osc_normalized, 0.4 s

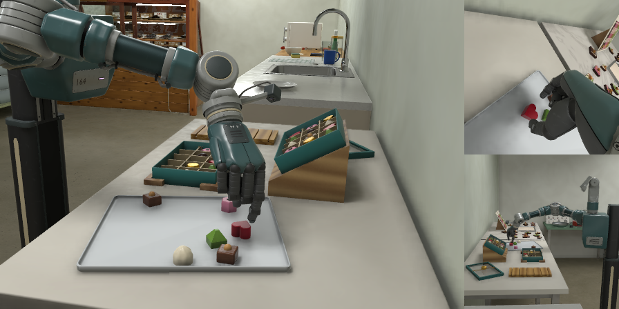R 710 -295 56, 0 0 -100, 75 -66 0, 28, tips 15 17 124, 15 76 125, 6 43 74, -10 41 66, -21 39 59. Base. Camera 992 -927 352, -42 86 -29, 90 44 3

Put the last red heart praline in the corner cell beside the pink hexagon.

[-0.002, -0.001, -0.153, 0.000, 0.000, 0.000, 0.59, 0.000, 0.036, 0.000, 0.001, -0.042, 0.000, 0.000, 0.000, 0.000, 0.000, 0.000, 0.000, 0.000, 0.000, 0.000, 0.000, 0.000, 0.000]
